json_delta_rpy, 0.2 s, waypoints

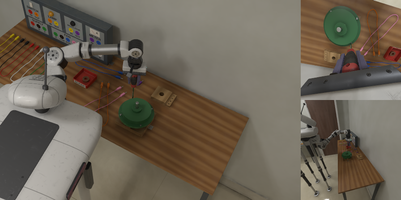R 672 -170 220, 0 0 -100, -27 96 0, 32. Base. Camera -461 -525 1569, 61 14 -78, 32 -94 8

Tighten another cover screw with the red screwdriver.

{"arm": {"position": {"x": 0.9, "y": 0.3, "z": 0.0}, "rotation": {"roll": 0.0, "pitch": 0.0, "yaw": 55.9}, "grip": 0.01}, "base": {"forward": -0.4, "left": -0.2, "turn_left": 0.0}}
